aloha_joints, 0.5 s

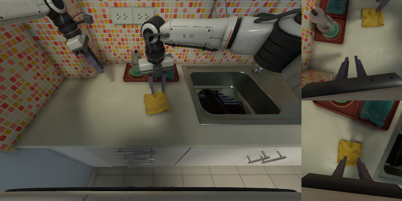R joints 101 7 -102 71 -80 88 -127, 520 -34 97, 2 -10 -99, 15 -98 10, 40. L joints 110 32 -118 54 126 -79 121, 619 255 150, 6 -24 -97, -96 -27 0, 24. Torso joints 406. Base. Head 0 50. Camera 147 0 470, 64 0 -77, 0 -100 0
[1.911, 0.554, -2.062, 0.941, 2.203, -1.372, 2.119, 0.19, 1.756, 0.130, -1.780, 1.236, -1.399, 1.539, -2.211, 0.31, 0.406, 0.000, 0.000, 0.000, 0.001, 0.878]

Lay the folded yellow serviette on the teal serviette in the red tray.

[1.912, 0.555, -2.062, 0.942, 2.202, -1.372, 2.119, 0.19, 1.712, 0.310, -1.767, 1.329, -1.411, 1.462, -2.292, 0.31, 0.406, 0.000, 0.000, 0.000, 0.001, 0.877]
